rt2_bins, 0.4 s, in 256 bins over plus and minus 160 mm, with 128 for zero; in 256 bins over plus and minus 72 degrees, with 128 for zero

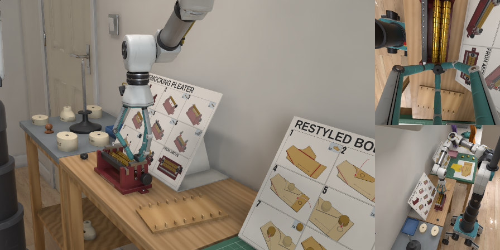R 376 -26 97, -1 0 -100, 95 -32 -1, 19, tips 0 -15 199, 15 8 199, -14 9 199. Camera 4 -1041 500, 44 85 -28, 89 -45 3

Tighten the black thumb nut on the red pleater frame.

0 128 128 128 128 128 44 248 128 128 128 128 128 128 128 128 128
